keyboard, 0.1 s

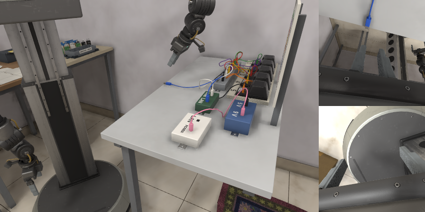R -612 786 705, 0 100 -1, -34 1 94, 110. L 46 310 982, -45 86 25, -47 0 -88, 25. Base. Camera 1239, -2 48 87, 100 4 0

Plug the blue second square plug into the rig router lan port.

L> a2 f18 w5 i2 j3
